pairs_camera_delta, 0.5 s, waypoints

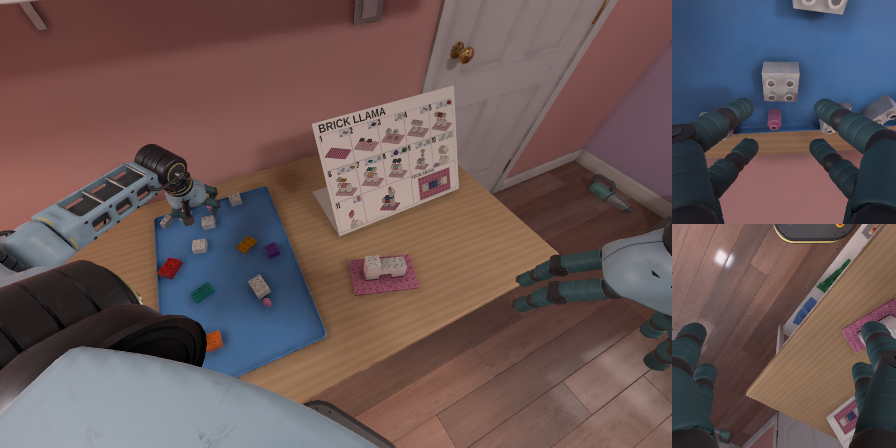R 288 106 326, 0 62 79, -88 -37 30, 112, tips 19 -66 131, 19 66 131, -19 66 131, -19 -66 131. L -365 -43 766, -10 32 94, -95 24 -19, 44, tips 18 30 132, 19 -30 131, -19 -29 131, -19 30 131. Base. Camera 642, 0 -62 -79

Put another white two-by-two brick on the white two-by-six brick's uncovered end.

R: position x=+0 y=+0 z=+0 rotation rx=+0.1 ry=+0.0 rz=+0.0 index index_x=+0 index_y=+0 index_z=+0 middle middle_x=+0 middle_y=+0 middle_z=+0 | L: position x=+4 y=+20 z=+27 grip=-1 index index_x=+0 index_y=+0 index_z=+0 middle middle_x=+0 middle_y=+0 middle_z=+0 ring ring_x=+0 ring_y=+0 ring_z=+0 | base forward=+0 left=+0 turn_left=+0.0
